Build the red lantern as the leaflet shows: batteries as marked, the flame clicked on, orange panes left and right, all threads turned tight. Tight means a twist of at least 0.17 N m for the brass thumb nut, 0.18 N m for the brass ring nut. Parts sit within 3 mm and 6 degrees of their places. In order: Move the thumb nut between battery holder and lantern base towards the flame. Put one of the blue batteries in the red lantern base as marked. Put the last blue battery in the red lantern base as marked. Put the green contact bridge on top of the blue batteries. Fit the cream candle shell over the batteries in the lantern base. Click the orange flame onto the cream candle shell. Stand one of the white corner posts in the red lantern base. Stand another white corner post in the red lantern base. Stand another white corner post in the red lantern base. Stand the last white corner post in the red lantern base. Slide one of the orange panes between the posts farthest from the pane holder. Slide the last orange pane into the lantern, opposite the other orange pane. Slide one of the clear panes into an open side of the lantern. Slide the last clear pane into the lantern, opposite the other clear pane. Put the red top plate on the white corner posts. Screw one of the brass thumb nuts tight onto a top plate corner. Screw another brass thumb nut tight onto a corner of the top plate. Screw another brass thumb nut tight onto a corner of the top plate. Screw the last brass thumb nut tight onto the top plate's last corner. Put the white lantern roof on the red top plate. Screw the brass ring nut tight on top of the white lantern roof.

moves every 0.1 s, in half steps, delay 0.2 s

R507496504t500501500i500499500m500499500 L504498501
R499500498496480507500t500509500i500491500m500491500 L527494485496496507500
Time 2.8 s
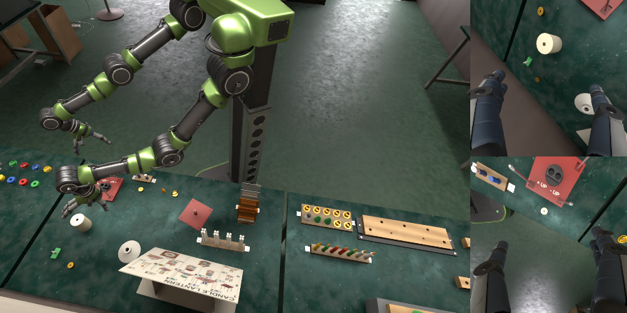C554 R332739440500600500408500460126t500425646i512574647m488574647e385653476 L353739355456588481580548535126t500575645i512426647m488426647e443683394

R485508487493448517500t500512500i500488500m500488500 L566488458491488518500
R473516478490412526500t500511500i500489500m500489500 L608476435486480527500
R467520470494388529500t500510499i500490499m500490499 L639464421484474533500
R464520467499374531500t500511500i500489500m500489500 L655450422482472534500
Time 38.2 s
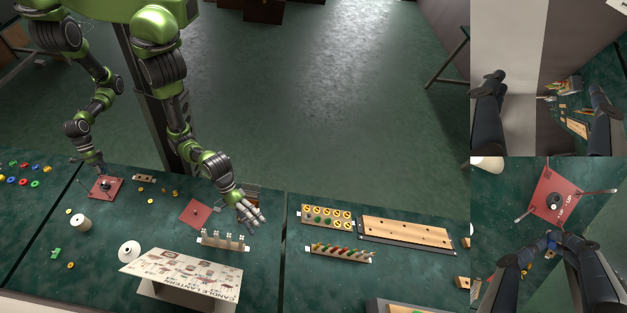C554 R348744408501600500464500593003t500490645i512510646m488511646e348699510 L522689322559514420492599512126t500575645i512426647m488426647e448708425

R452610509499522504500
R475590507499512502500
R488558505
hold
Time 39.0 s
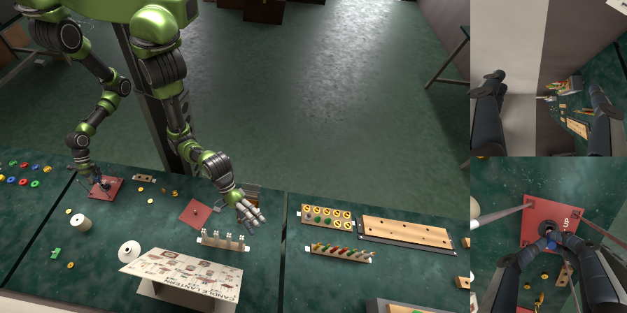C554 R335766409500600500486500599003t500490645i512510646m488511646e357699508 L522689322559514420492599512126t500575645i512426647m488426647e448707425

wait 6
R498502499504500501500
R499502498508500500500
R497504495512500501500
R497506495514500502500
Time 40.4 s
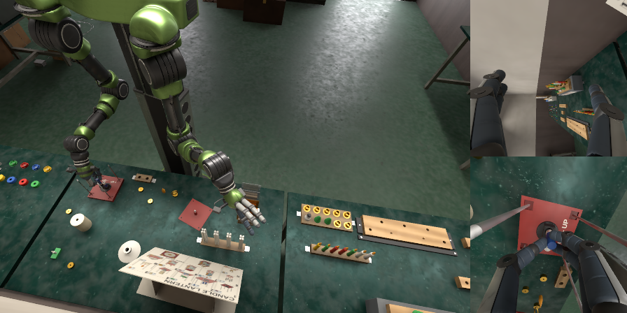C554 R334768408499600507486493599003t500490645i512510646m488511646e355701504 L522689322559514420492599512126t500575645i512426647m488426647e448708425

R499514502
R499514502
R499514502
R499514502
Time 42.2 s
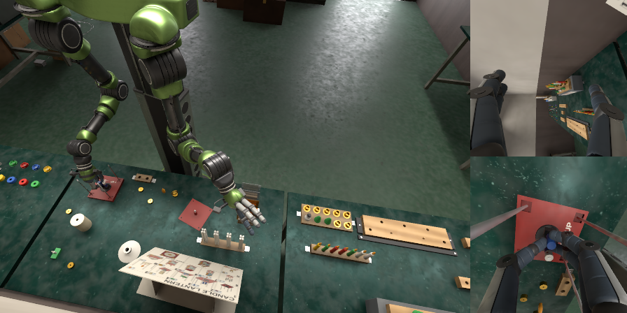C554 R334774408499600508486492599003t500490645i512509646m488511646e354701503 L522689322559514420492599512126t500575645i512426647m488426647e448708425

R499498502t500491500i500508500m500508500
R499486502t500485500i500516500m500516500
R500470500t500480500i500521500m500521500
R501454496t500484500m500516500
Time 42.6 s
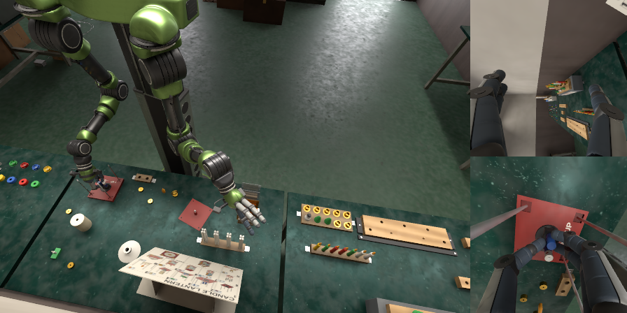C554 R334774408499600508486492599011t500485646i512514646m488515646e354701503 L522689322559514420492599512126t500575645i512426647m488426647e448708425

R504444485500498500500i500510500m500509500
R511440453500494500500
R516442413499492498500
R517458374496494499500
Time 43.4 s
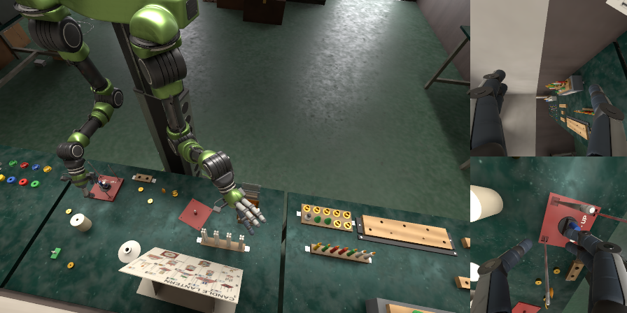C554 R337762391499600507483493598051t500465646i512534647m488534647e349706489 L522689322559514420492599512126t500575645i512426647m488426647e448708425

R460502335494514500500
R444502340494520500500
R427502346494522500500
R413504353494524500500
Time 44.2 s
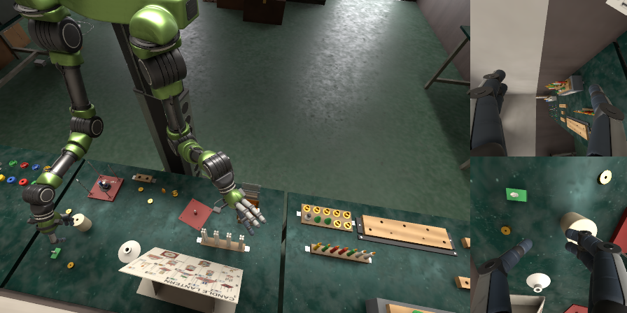C554 R325763342501600503497497600051t500465646i512534647m488534647e339702440 L522689322559514420492599512126t500575645i512426647m488426647e448708425

R449556459
R474542482
hold
hold
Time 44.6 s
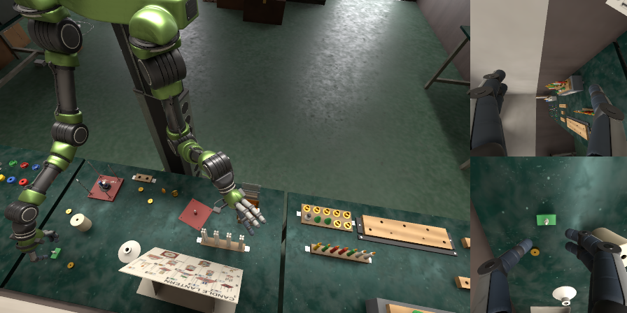C554 R309770325501600501510499599051t500465646i512534647m488534647e333694423 L522689322559514420492599512126t500575645i512426647m488426647e448708425

hold
hold
hold
R499500504
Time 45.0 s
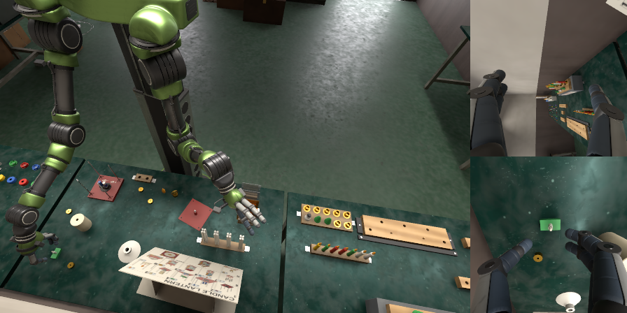C554 R308773324500600500511500599051t500465646i512534647m488534647e332693421 L522689322559514420492599512126t500575645i512426647m488426647e448708425

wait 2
R491508508498506499500
R485518510498512499500
R484532512
R490540507500508500500
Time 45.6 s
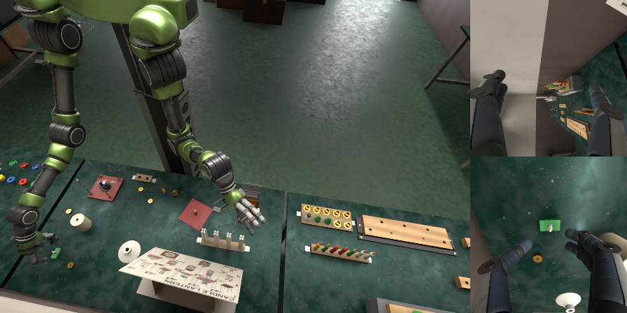C554 R308773324500600500511500599051t500465646i512534647m488534647e332693422 L522689322559514420492599512126t500575645i512426647m488426647e448708425

R495546505
R499546504
R499540502
R501536502
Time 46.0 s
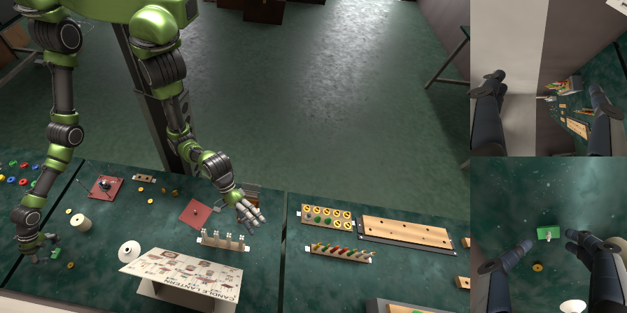C554 R306779325500600500516500599051t500465646i512534647m488534647e331692420 L522689322559514420492599512126t500575645i512426647m488426647e448708425

R499528502
R501524504
hold
R499506504
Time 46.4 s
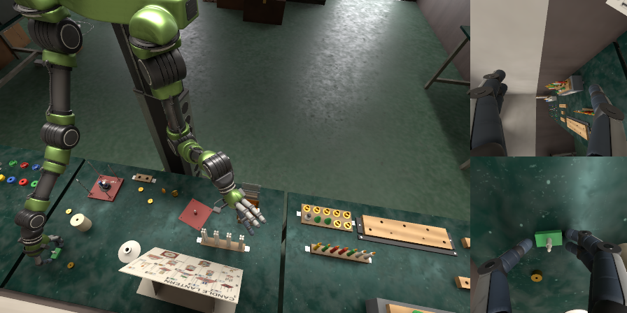C554 R306786325500600500517500599051t500465646i512534647m488534647e330688416 L522689322559514420492599512126t500575645i512426647m488426647e448708425

hold
hold
hold
Rt500504500i500496500m500496500
Rt500505500i500495500m500495500
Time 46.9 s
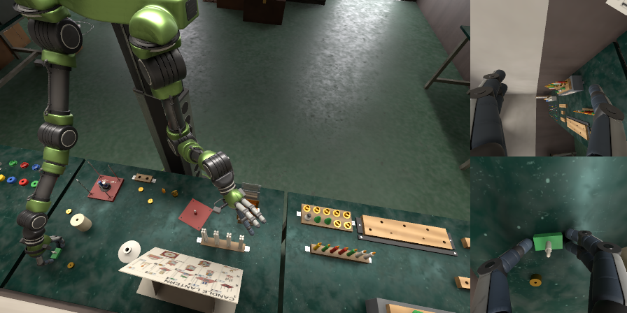C554 R306788326500600500517500599051t500465646i512534647m488534647e329687414 L522689322559514420492599512126t500575645i512426647m488426647e448708425

Rt500505500
Rt500505500i500495500m500495500
Rt500506500i500495500m500495500
Rt500501500i500495500m500495500
Rt500503499i500498500m500498500
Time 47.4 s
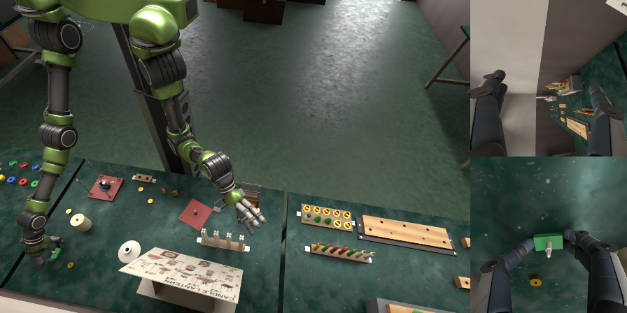C554 R306788325500600500517500599042t500470646i512529647m488529647e329687414 L522689322559514420492599512126t500575645i512426647m488426647e448708425

Rt500507498i500496499m500496499
R501496502t500508498
R501482502t500509498i500495499m500495499
R503462505
R509430513498494499500
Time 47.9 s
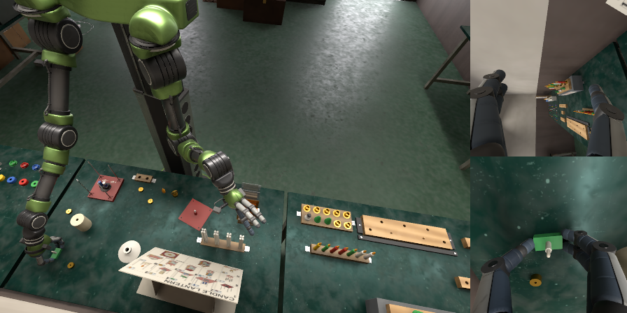C554 R306788326500600500517500599040t500470646i512528647m488528647e329687414 L522689322559514420492599512126t500575645i512426647m488426647e448708425

R518402526498488499500
R532380549500472500500
R548370572500456500500
R562374595500440500500
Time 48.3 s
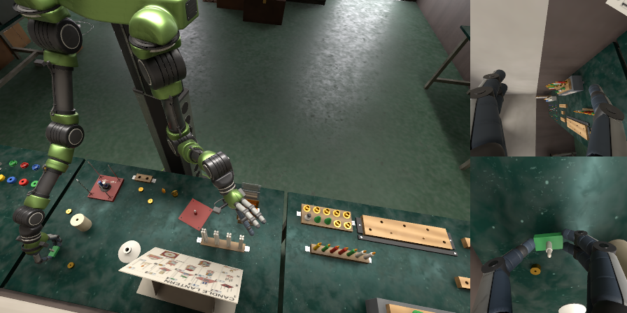C554 R307781326500600500515500599040t500471645i512528647m488528647e332693423 L522689322559514420492599512126t500575645i512426647m488426647e448708425

R572384614500428500500
R575400630502420501500
R575412640502416501500
R570422647502412499500
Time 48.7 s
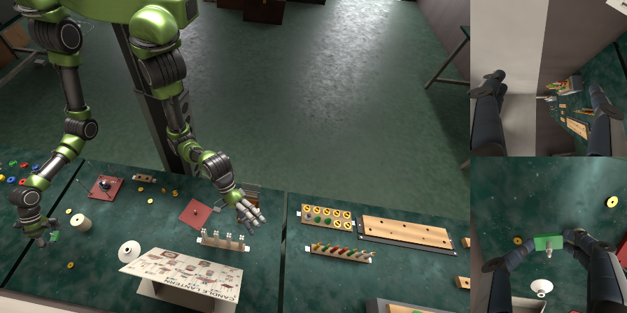C554 R314762337500600499492501600040t500471645i512528647m488528647e337702440 L522689322559514420492599512126t500575645i512426647m488426647e448708425

R566432654502410499500
R560440661502410499500
R555450665502410499500
R547466669502410499500
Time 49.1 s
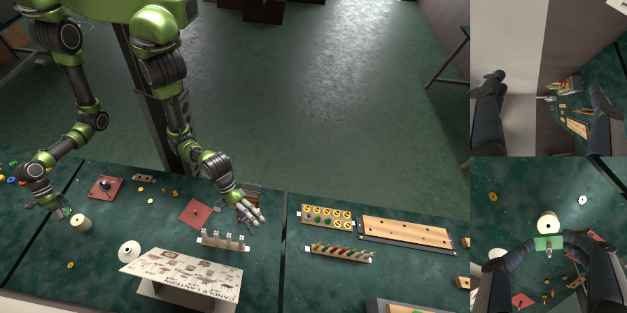C554 R327747361499600499445500583040t500471645i512528647m488528647e342707458 L522689322559514420492599512126t500575645i512426647m488426647e448708425

R539486671502410499500
R531524663502418499500
R522562648502430499500
R516602611503452497500
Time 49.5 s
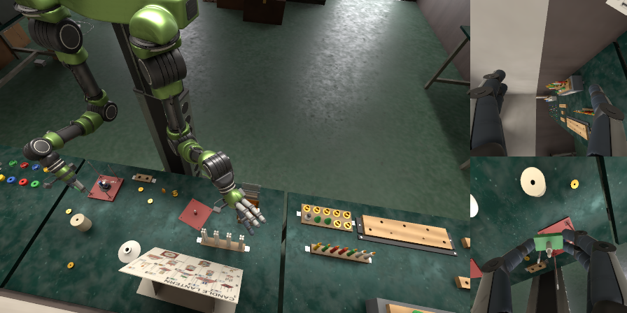C554 R334741388499600499412499548040t500471645i512528647m488528647e347707475 L522689322559514420492599512126t500575645i512426647m488426647e448708425

R508624573
R506620539
R501598519
R500562508
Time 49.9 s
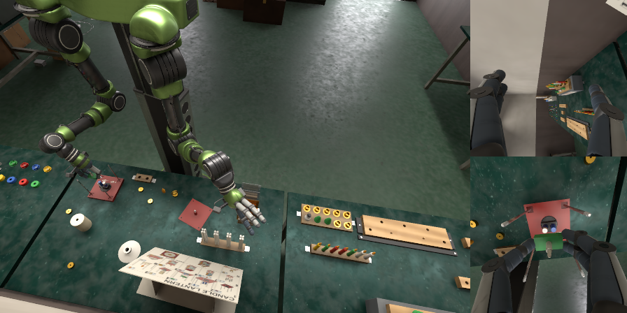C554 R337753407500600500402500519040t500471645i512528647m488528647e354705489 L522689322559514420492599512126t500575645i512426647m488426647e448708425

R501532504
hold
hold
hold
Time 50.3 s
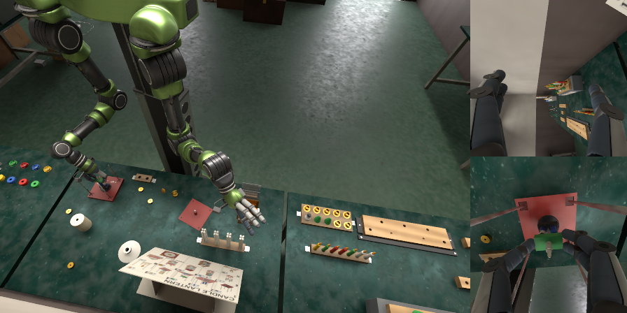C554 R337766409500600500402500517040t500471645i512528647m488528647e355705490 L522689322559514420492599512126t500575645i512426647m488426647e448707425

hold
hold
Rt500506499i500493498m500494498
hold
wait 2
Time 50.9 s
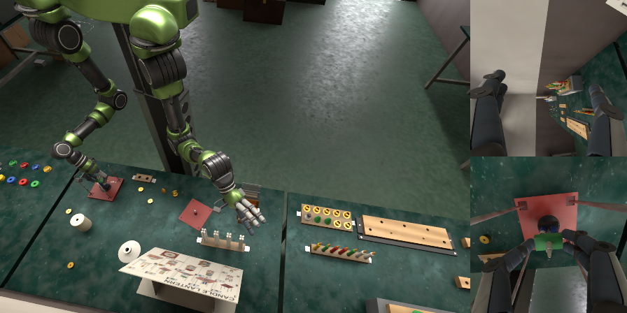C554 R338766409500600500402500517040t500471645i512528647m488528647e355705491 L522689322559514420492599512126t500575645i512426647m488426647e448708425

R500500500499500502500
R499504498499500504500
R499508498498500506500
R499510498
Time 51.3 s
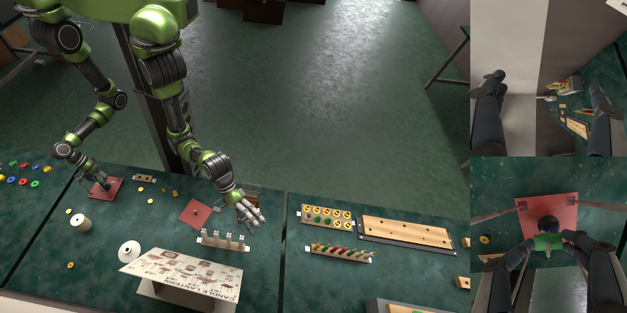C554 R338766409500600500402500517040t500471646i512528646m488528646e355705491 L522689322559514420492599512126t500575645i512426647m488426647e448708425

R500512500
R499512502
R499512502
R499512502
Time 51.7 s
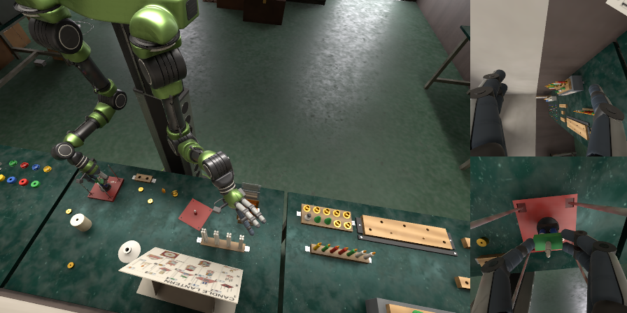C554 R337768408498600500402498517040t500471646i512528646m488528646e354705491 L522689322559514420492599512126t500575645i512426647m488426647e448708425

R499512502
R499512502
R499510502
hold
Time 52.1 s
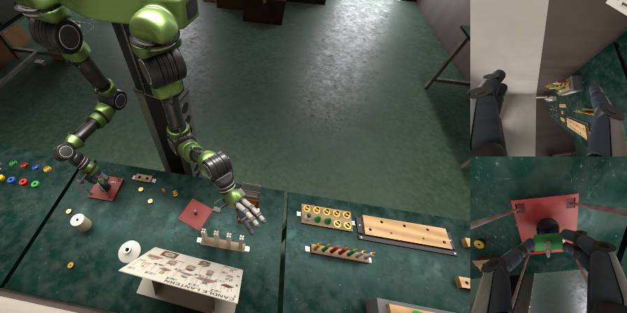C554 R337770408498600500402498517040t500471646i512528646m488528646e354705491 L522689322559514420492599512126t500575645i512426647m488426647e448708425

hold
hold
Rt500504499i500497499m500497499
Rt500501500i500499500m500499500
Rt500499500i500501500m500501500
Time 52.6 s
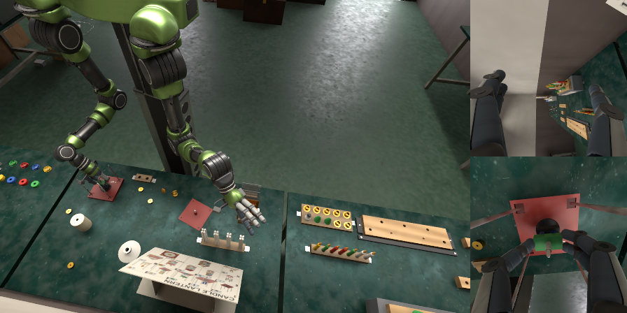C554 R337771408498600500402498517040t500471646i512528646m488528646e354705491 L522689322559514420492599512126t500575645i512426647m488426647e448707425

Rt500497500i500503500m500503500
Rt500496500i500504500m500504500
Rt500493500i500507500m500507500
Rt500490500i500511500m500510500
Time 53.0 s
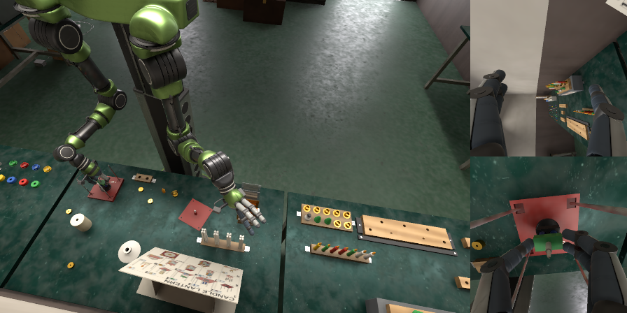C554 R337771408498600500402498517044t500469646i512530647m488530646e354705491 L522689322559514420492599512126t500575645i512426647m488426647e448708425

Rm500509500
hold
hold
hold
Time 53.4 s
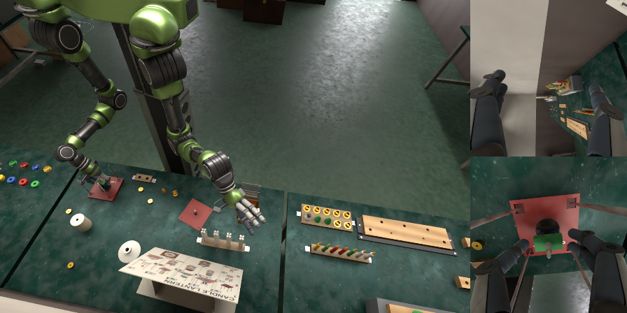C554 R337771408498600500402498517063t500459646i512539647m488539646e354705491 L522689322559514420492599512126t500575645i512426647m488426647e448708425

hold
R499494502
R499480502
R499466502
R499458502
R496454501500504500500
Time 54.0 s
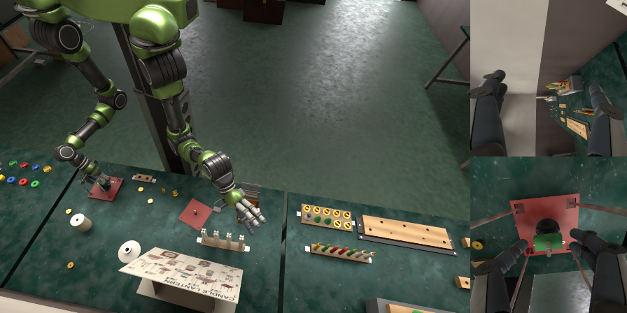C554 R337771408498600500402498517065t500458646i512541647m488540646e354705491 L522689322559514420492599512126t500575645i512426647m488426647e448708425

R485450496500512500500
R463452485500532500500
R430462470498564499500
R402476449498594499500
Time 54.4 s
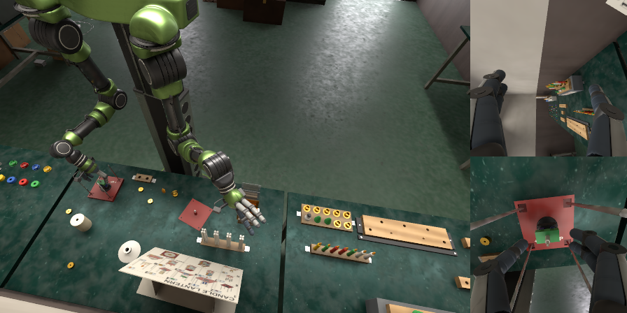C554 R337763408498600499402498519065t500458646i512541647m488540646e355705491 L522689322559514420492599512126t500575645i512426647m488426647e448708425

R385490428499612498500
R390500404499616498500
R410504379496608499500
R446506360496596499500
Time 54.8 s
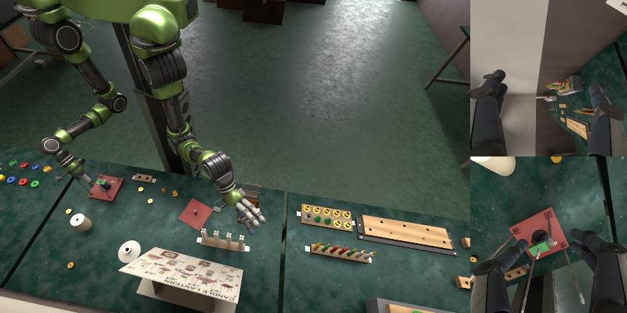C554 R324759401498600500418498558065t500458646i512541647m488540646e355706485 L522689322559514420492599512126t500575645i512426647m488426647e448708425

R493506350496582499500
R536506352498570499500
R566506363498560499500
R577510385496546501500
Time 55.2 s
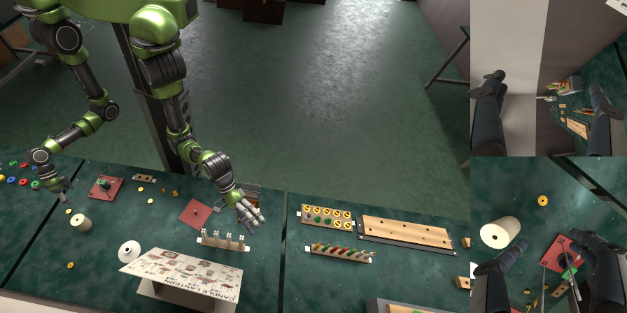C554 R313760381500600501461499592065t500458646i512541647m488541646e347707473 L522689322559514420492599512126t500575645i512426647m488426647e448708425

R568520415496530501500
R551524446
hold
hold
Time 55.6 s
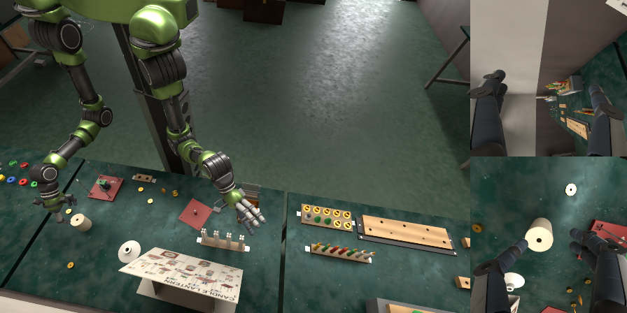C554 R323762362500600501488499599065t500458646i512541647m488540646e343707462 L522689322559514420492599512126t500575645i512426647m488426647e448708425

R505502497
hold
hold
hold
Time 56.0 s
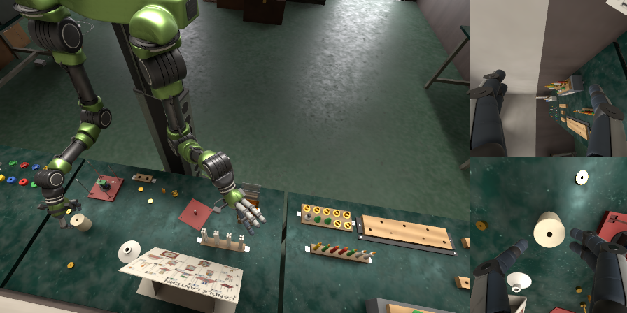C554 R326764358500600500491500600065t500458646i512541647m488540646e343707460 L522689322559514420492599512126t500575645i512426647m488426647e448708425

hold
R497514503
R497530503
R497542503
R498546501
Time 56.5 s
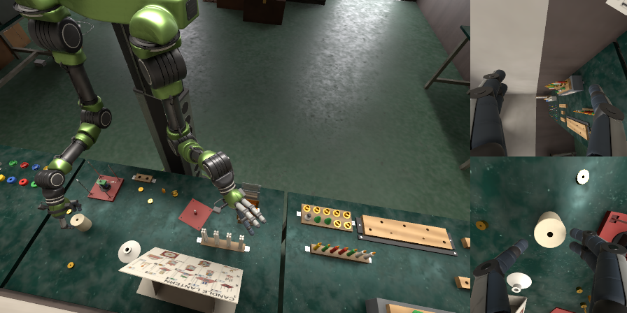C554 R326765358500600500491500600065t500458646i512541647m488540646e343707460 L522689322559514420492599512126t500575645i512426647m488426647e448708425

R499544502
R499538502
R499524502
hold
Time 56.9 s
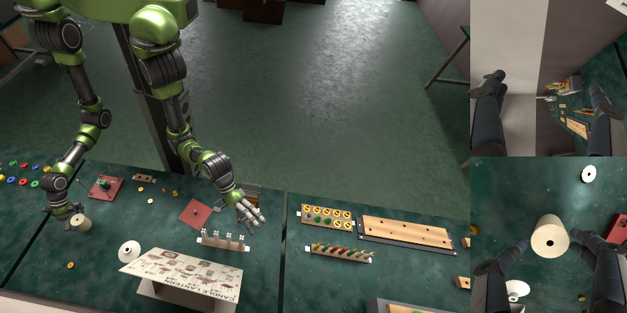C554 R326772358500600500491500600065t500458646i512541647m488540646e343707459 L522689322559514420492599512126t500575645i512426647m488426647e448708425

R499504504
hold
hold
hold
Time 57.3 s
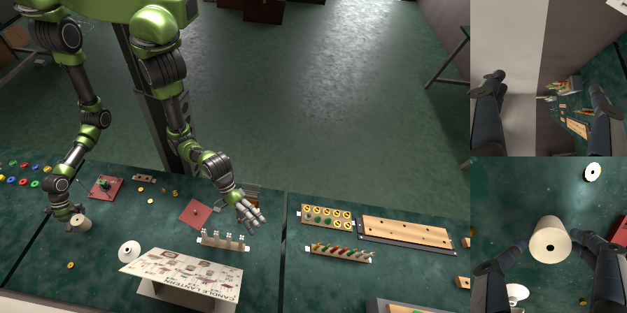C554 R326775358500600500491500600065t500458646i512541647m488540646e343707459 L522689322559514420492599512126t500575645i512426647m488426647e448708425

Rt500504500i500496500m500496500
Rt500505500i500495500m500495500
Ri500495500
Rt500505500i500495500m500495500
Rt500505500i500495500m500495500
